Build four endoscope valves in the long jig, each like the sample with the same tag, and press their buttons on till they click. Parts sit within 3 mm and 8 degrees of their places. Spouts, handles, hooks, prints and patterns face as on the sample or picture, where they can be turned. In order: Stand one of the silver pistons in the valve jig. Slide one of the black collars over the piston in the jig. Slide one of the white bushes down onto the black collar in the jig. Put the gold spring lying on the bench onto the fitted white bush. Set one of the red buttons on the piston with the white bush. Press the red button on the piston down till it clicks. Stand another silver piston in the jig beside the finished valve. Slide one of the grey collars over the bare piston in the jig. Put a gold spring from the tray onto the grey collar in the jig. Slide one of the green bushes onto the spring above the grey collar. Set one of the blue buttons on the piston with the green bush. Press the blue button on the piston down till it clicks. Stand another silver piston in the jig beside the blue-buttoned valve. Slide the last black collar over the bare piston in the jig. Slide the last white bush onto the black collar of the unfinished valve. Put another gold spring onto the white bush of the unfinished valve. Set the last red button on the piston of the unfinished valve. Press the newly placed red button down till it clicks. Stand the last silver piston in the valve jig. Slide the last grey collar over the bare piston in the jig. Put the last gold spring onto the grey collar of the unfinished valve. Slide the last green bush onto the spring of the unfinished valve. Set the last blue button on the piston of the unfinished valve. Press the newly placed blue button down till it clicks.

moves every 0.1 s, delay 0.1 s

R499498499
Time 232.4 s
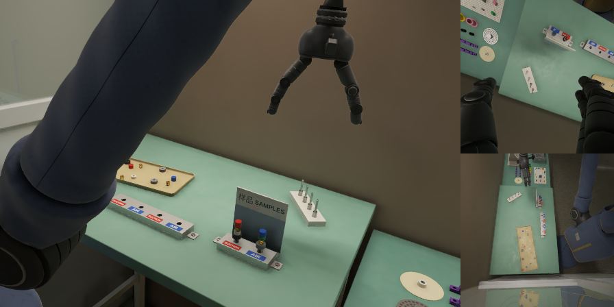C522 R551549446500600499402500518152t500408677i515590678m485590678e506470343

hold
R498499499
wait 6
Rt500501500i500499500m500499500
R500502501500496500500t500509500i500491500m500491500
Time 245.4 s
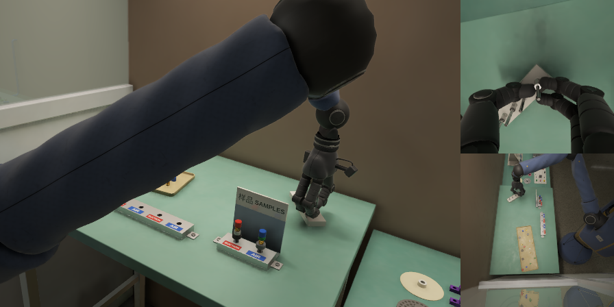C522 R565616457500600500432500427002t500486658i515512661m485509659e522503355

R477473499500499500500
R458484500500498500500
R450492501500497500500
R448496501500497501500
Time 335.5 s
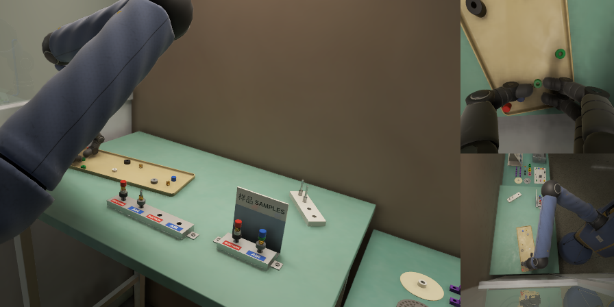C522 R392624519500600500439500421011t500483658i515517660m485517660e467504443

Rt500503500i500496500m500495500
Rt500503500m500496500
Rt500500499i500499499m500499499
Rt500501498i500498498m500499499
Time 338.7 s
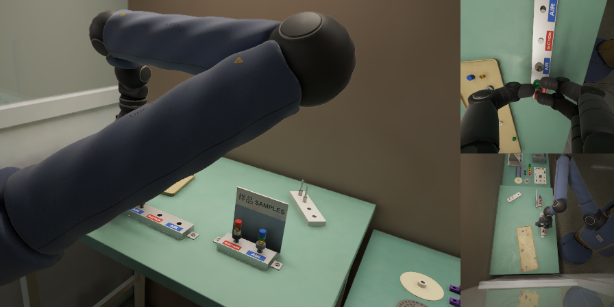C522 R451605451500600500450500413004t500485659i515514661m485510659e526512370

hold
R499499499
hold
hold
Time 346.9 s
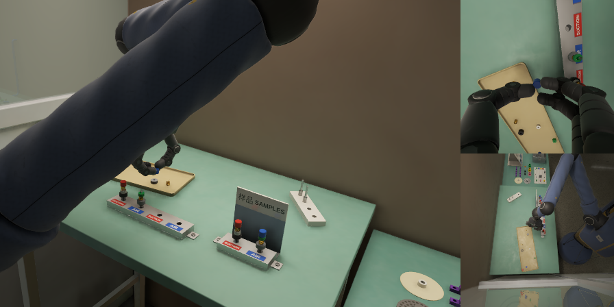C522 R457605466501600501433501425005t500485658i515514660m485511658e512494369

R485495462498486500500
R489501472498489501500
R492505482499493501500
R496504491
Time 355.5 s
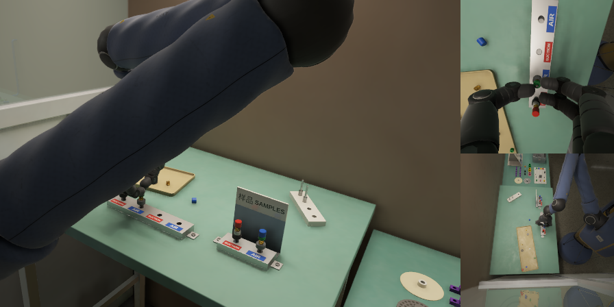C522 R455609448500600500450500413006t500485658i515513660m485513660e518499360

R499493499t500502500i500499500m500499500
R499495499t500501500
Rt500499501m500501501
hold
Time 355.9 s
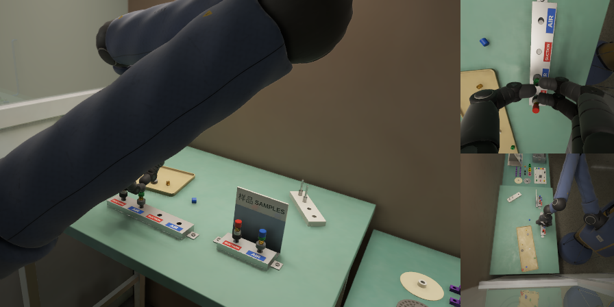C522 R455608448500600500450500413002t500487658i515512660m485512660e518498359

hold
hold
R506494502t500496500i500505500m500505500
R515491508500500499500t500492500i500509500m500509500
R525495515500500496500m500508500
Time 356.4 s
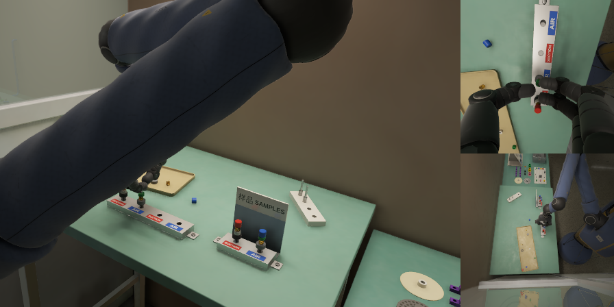C522 R458606450500600500450500413010t500483658i515515660m485516660e517498359

R534502520501500493500
R539510524501501491500e490492517
R540516524501501490500
R537519522501500490500
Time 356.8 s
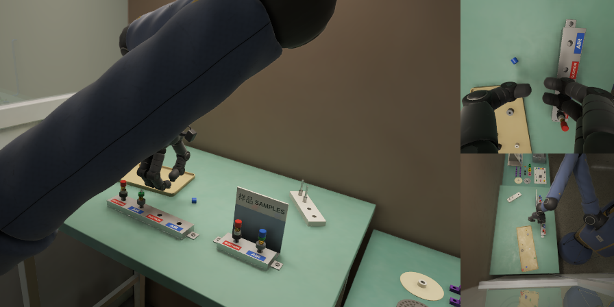C522 R475610461511599500450506414020t500478658i515521660m485521660e513494366

R531520518501500491500
R520519511
R510515505
R504508501
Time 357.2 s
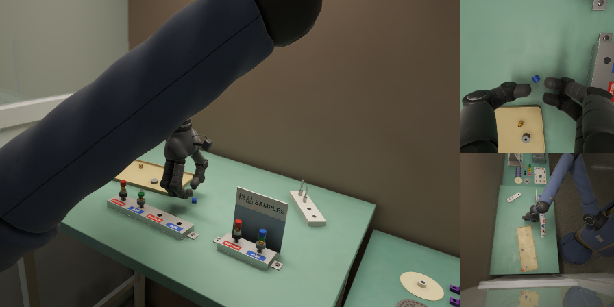C522 R485619467518598501450510414020t500478658i515521660m485521660e513496373

hold
R499498499501500499500
hold
R500499499
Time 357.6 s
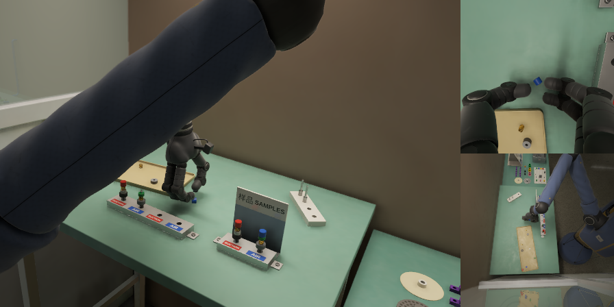C522 R485620467519598502450511414020t500478658i515521660m485521660e513497373

R500502499500498502500
R499505500500495504500
R500507500
R500507499
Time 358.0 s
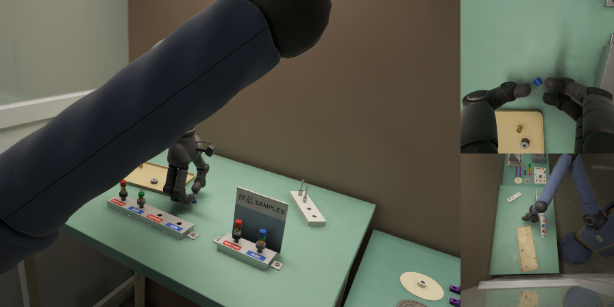C522 R485622468515599502454509412020t500478658i515521660m485521660e516499372

R499505499
R498503499
R499502499
R499501499
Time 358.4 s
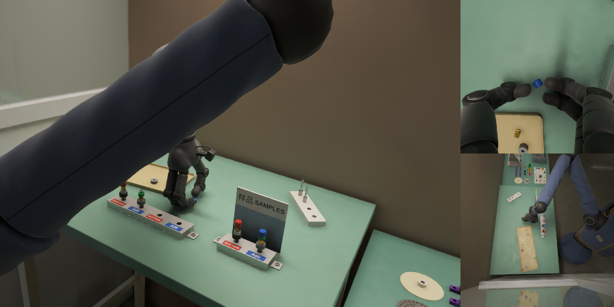C522 R485625468516599502454509412020t500478658i515521660m485520660e517501373

hold
R500500499
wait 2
Rt500506500i500495500m500496501
R500498499
Rm500496501
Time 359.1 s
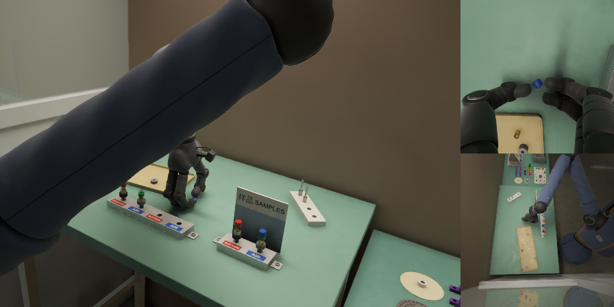C522 R485625468515599502454509412015t500481658i515519660m485519659e517501373

Rt500503500i500495500m500495500
Rt500503500
Rt500499500i500499500m500499500
Rt500501498i500499499m500499499
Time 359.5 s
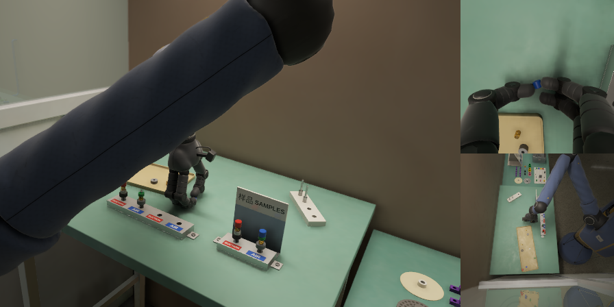C522 R485625468515599502454509412007t500484659i515514660m485514660e517501373

Rt500502498i500498498m500499499
Rt500503498i500497499m500497499
Rt500503499
hold
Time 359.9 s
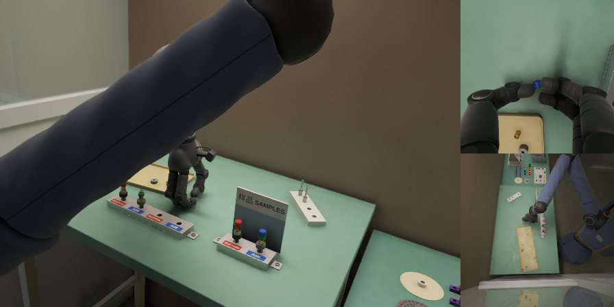C522 R485625468516599502454509412006t500484658i515515660m485512659e517501373

hold
R499497499t500503499i500495498
R499496499
R499494498500500501500
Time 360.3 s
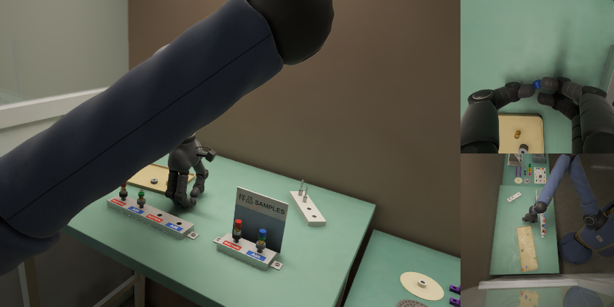C522 R485624468516599502454509412005t500485658i515515660m485511659e516500373

R500493498500500503500
R501492499501500507500
R501493499501500511500
R501494499502499514500
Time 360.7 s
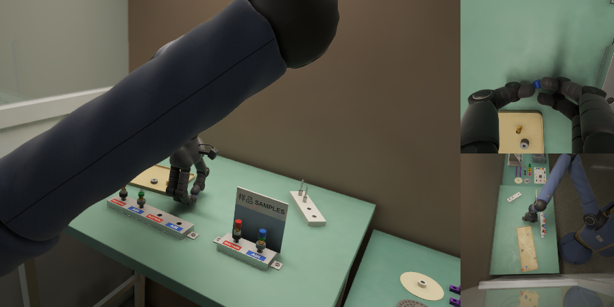C522 R485622468508600503453506412005t500485658i515514660m485511659e521504367

R502495499503499516500
R501496499502500518500
R502497499502500518500
R502499500503500517500
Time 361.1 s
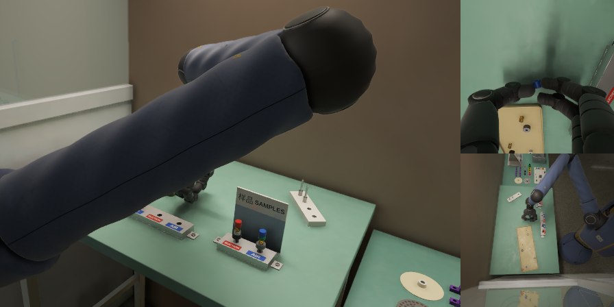C522 R486620468482598505453496412005t500485658i515514660m485511659e531517356

R502498499503500517500
R502498499502499518500
R502498499502499518500
R502499499502500517500
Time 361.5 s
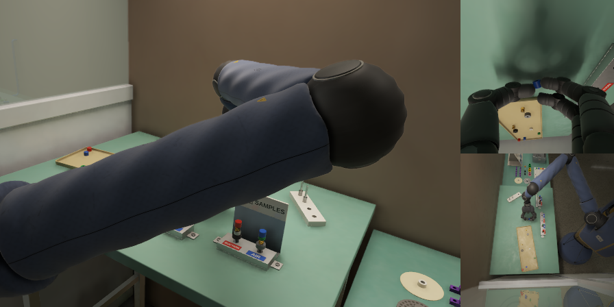C522 R487620468456590508456487411005t500485658i515514660m485511659e537529348

R503500498503500517500
R503500498503500518500
R502500499502500518500
R501500499502500517500
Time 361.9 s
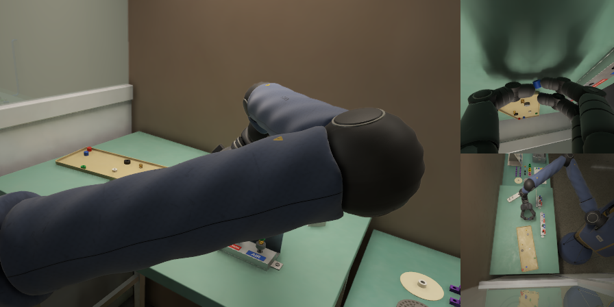C522 R487620468434574511461478411005t500485658i515514660m485511659e542541342

R502501499502500516500
R502501499502500514500
R501501499502500511500
hold
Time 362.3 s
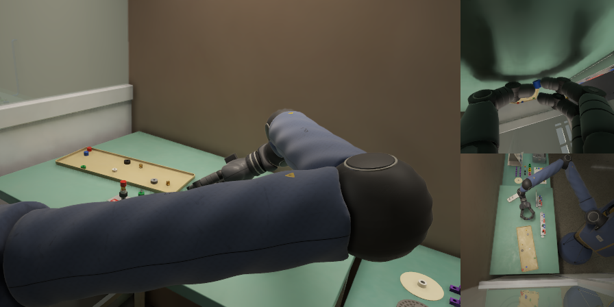C522 R488620468419557512467472410005t500485658i515514660m485511659e545551339

hold
R499498499500500500500
hold
hold
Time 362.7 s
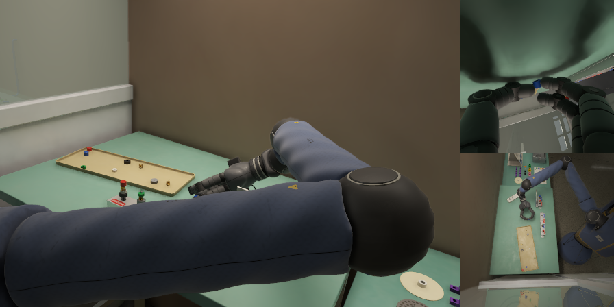C522 R488620468417555512468471410005t500485658i515514660m485511659e545552339

R499500500
R499501500
R499502499
R500501499
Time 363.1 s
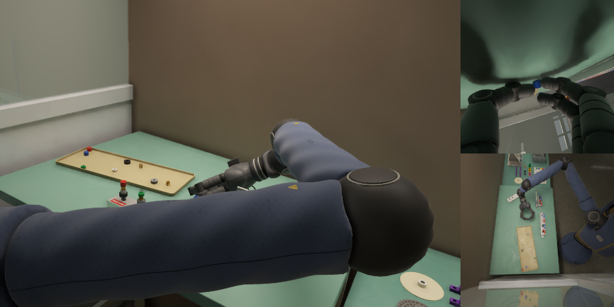C522 R488621468417555512468471410005t500485658i515514660m485511659e545552339

hold
R499499499
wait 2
Rt500502499i500496498
Rt500501500i500499500
Rt500499500i500501500m500501500
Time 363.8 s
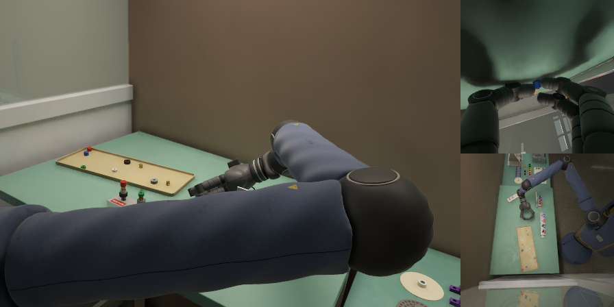C522 R488622468417555512468471410005t500485659i515514660m485511659e545552339

Rt500498500i500502500m500503500
Rt500496500i500504500m500504500
Rt500495500i500505500m500505500
Rt500495500i500506500m500507501
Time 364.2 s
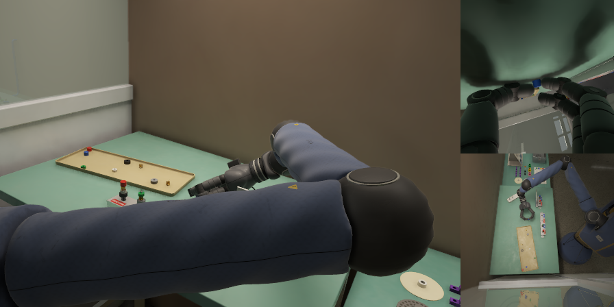C522 R488622468417555512468471410010t500482659i515517660m485514659e545552339

Rt500495500i500504500m500506501
Rt500496500i500502500
Rt500496500
hold
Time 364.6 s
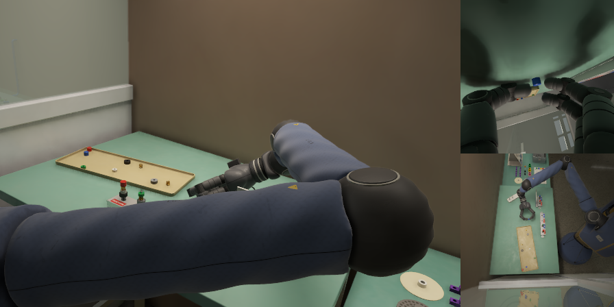C522 R488622468417555513468472410021t500477658i515521660m485520660e545552339

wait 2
R499497500
R499496500499500499500t500499502
R499494499499500495500t500501501m500501501
R498492499499500491500t500502500
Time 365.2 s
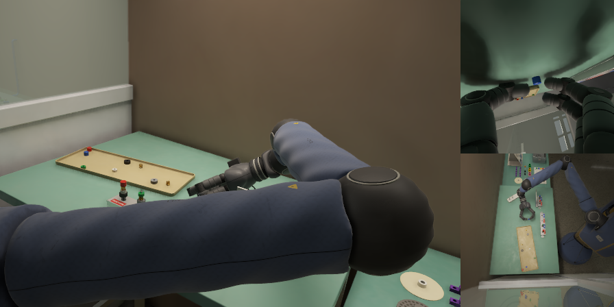C522 R488621468418556512467471410022t500475659i515521660m485520660e545550340

R497492500498500486500
R497494500497500483500
R498495501496501482500
R498496501496501482500
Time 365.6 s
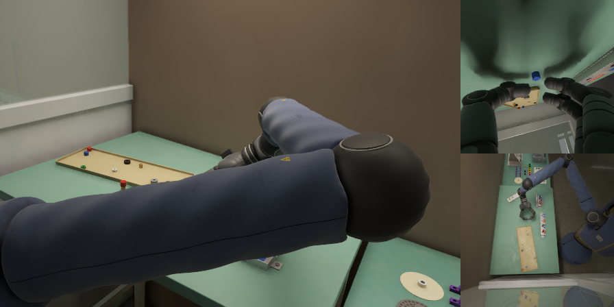C522 R488619468432573511461477411021t500477659i515521660m485521660e541538344

R498497500497500482500
R498497500497500482500
R498497501497500482500
R497498501497501482500
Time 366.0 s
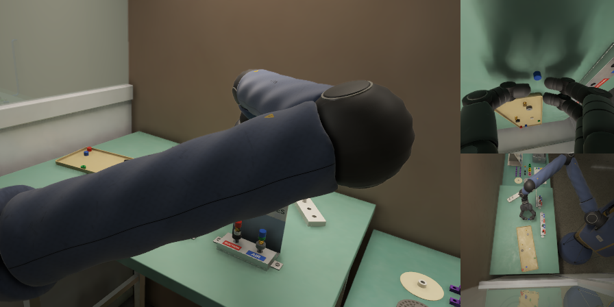C522 R488619469455589507455484412021t500477659i515521660m485521660e535525351

R497500500497501482500
R498499500497500483500e486478524
R498500500497500483500
R498501501497501483500
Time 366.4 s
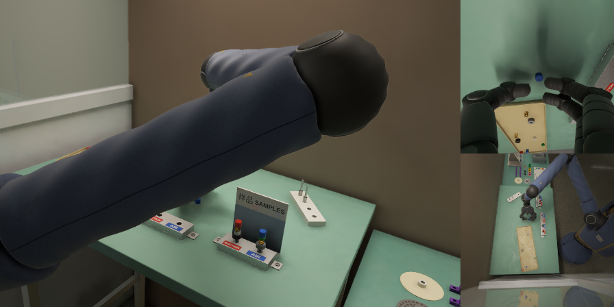C522 R488619470480598503452493413021t500477659i515521660m485521660e528514361

R498500500497501486500
R499500500498500490500
R500499499499500494500
hold
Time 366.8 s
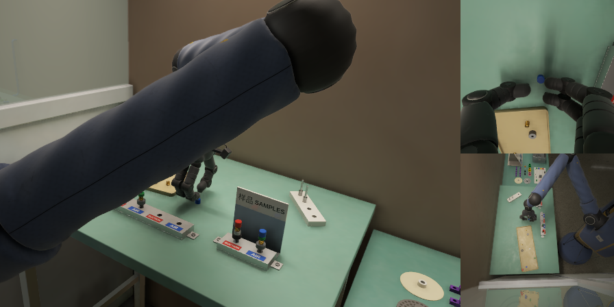C522 R488621470499600500450500413021t500477659i515521660m485521660e522506368

hold
hold
R498501496
R498503493
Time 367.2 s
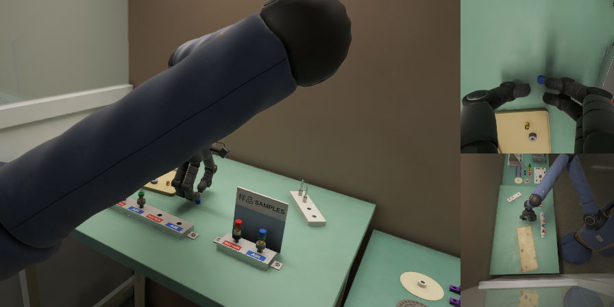C522 R488621470500600500450500413021t500477659i515521660m485521660e522506368

R499504494
R499504497
R499504498
R499503499
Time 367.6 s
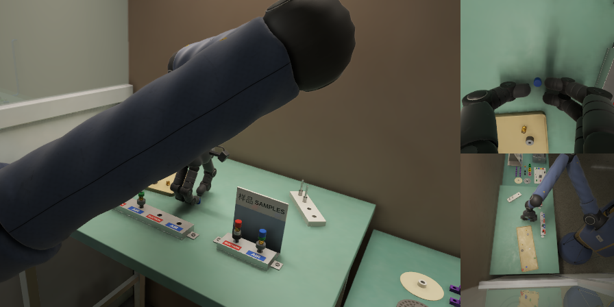C522 R488623468500600500450500413021t500477659i515521660m485521660e523508368

hold
hold
hold
Rt500505500i500495500m500495500
R500498498
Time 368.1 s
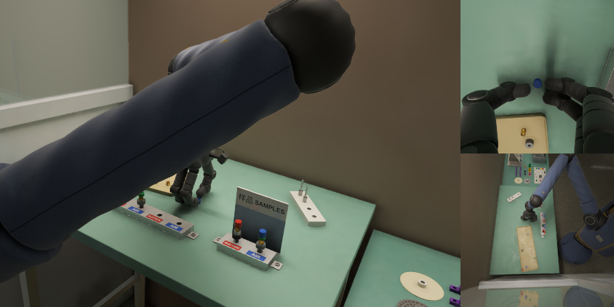C522 R488624468500600500450500413021t500477659i515521660m485521660e523508368

Ri500495500m500494500
Rt500504500i500495500m500494500
Ri500495500
Rt500503500
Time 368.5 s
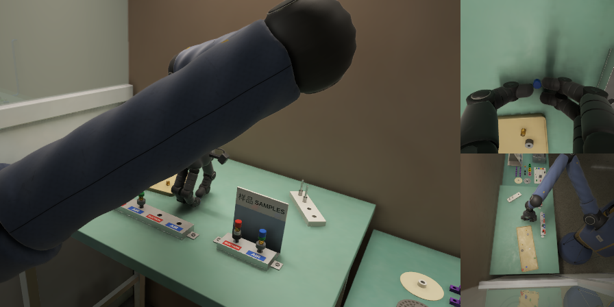C522 R488624468500600500450500413009t500483659i515515660m485514661e523508368

Rt500499499i500499499m500499499
Rt500501498i500498498m500498498
Rt500502498i500497498m500498498
Ri500498499
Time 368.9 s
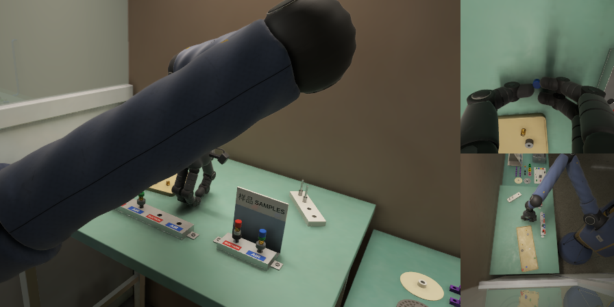C522 R488624468500600500450500413007t500483658i515513660m485511659e523508368

Rt500503499i500497499m500498500
hold
Rt500503499
Rt500503499i500496498m500499500
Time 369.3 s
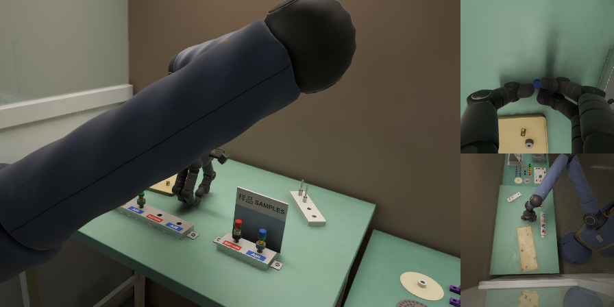C522 R488624468500600500450500413005t500484658i515514660m485510659e523508368

Ri500495498m500499500
R500494499t500504499
R500487499t500504498m500499500
R493480496e490484494
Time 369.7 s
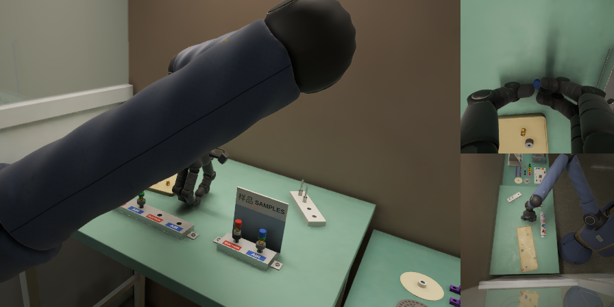C522 R488622468500600500450500413004t500484659i515514661m485509659e523507367

R483475491e481471491
R472473486t500503499e482474489
R462474482t500502499i500495498e490485489
R457477479m500501500e494491489
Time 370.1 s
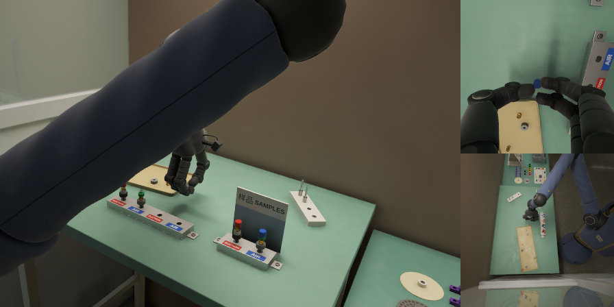C522 R479612464501600500450500413004t500484659i515514661m485508659e515496362

R456480478500500501500i500496498e495492491
R456484478t500502499m500501501e502501496
R459488480e505506500
R468495484e504505502
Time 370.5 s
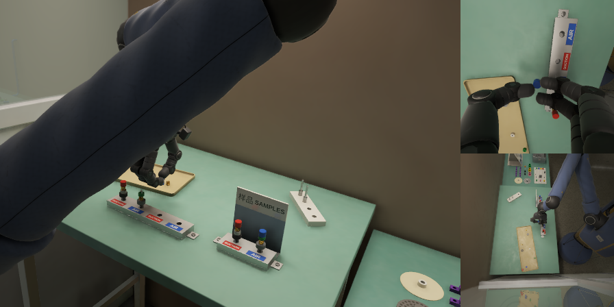C522 R460604454501600501450501413005t500484659i515514661m485509659e514494359

R477500489
R486502493t500501499
R494501497
Ri500497498
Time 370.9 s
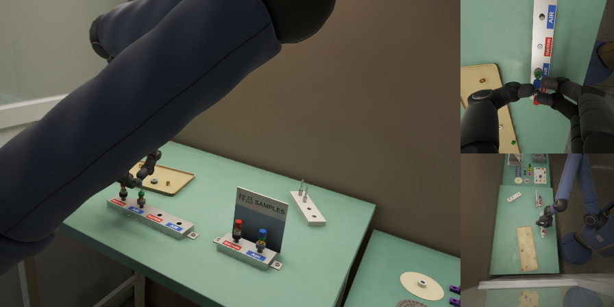C522 R452605450501600500450500413005t500484659i515514661m485509660e514494360

hold
Rt500502499
R501500498t500503499i500496499
R505502496i500496498m500499499
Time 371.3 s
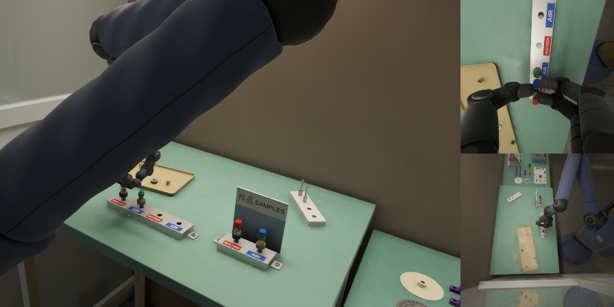C522 R452605450500600500450500413005t500483659i515513661m485509660e514494360

R506503495
R504503496
R501502498t500502499i500496498
R500502499m500501501
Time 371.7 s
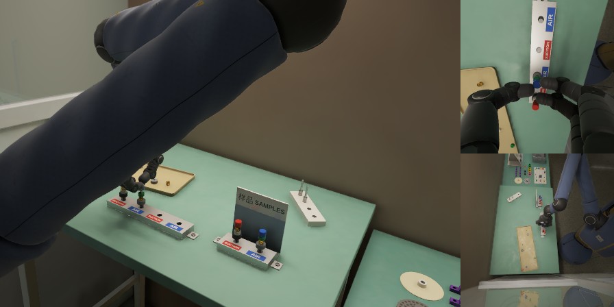C522 R454607449500600500450500413004t500484659i515514661m485509659e516496359

R499502499
R499501499
R499501499i500497498
R498501499t500501499
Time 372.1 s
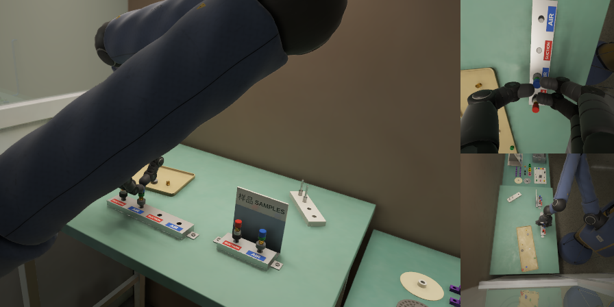C522 R454608449500600500450500413005t500484659i515514661m485509660e516496360

R498501499
R499500499i500497499
R500500499t500502499i500497499
Rt500504498i500496498m500499499
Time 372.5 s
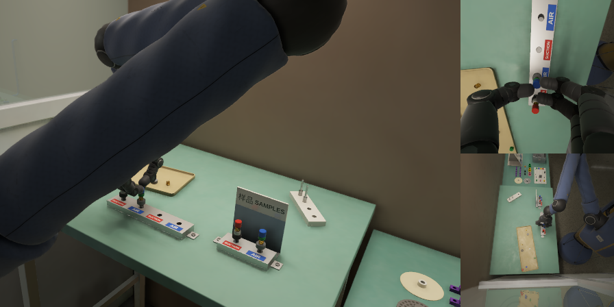C522 R454609449500600500450500413005t500483659i515513660m485509660e516497360

hold
hold
R499500499t500502499i500498499
Rt500499500i500499500m500501501
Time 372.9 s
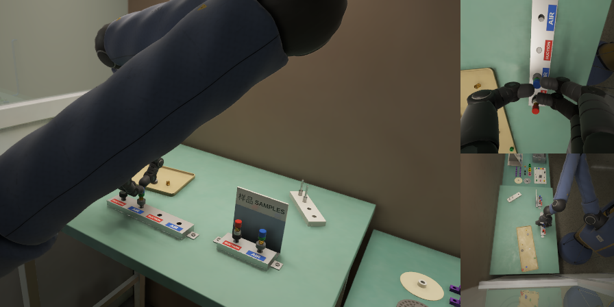C522 R454609449500600500450500413005t500484659i515514660m485509659e516497360

Rt500498500i500501500m500502501
R499498499t500496500i500503500m500504500
R499494499t500496500i500504500m500505500
R499490500
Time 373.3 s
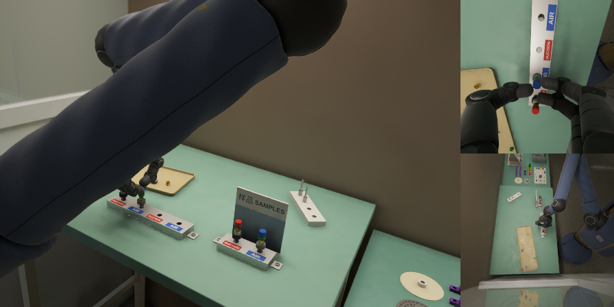C522 R454608449500600500450500413011t500480659i515516660m485512659e516496360

R499492499t500501500m500505501
hold
hold
hold
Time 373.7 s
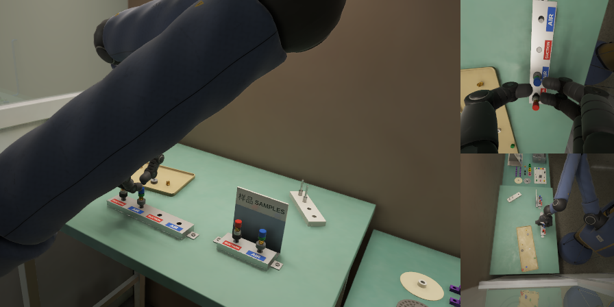C522 R454607449500600500450500413013t500481659i515518660m485516660e515496359

Rm500501500
R499498499t500505500i500495500m500496500
Rt500506500m500495500
Ri500495500m500495500
R499499499t500504500i500494500m500495500
